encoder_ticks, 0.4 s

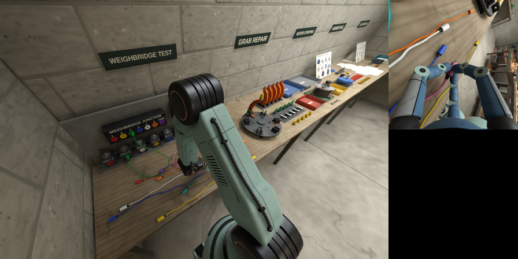R joints -5 37 136 97 -54 59, 312 -171 913, -1 -80 -60, -88 -27 39, 8, tips 0 -13 145, 6 3 142, -13 9 146. Torso joints 310. Base. Camera 40 167 1567, 62 -38 -69, -52 -85 0
1989,2474,3593,3154,1434,2722,8,0,-13,145,6,3,142,-13,9,146,310,0,0,2048

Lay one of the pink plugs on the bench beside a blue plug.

2030,2549,3577,3132,1463,2794,0,0,-10,144,10,5,145,-12,4,145,310,0,0,2048
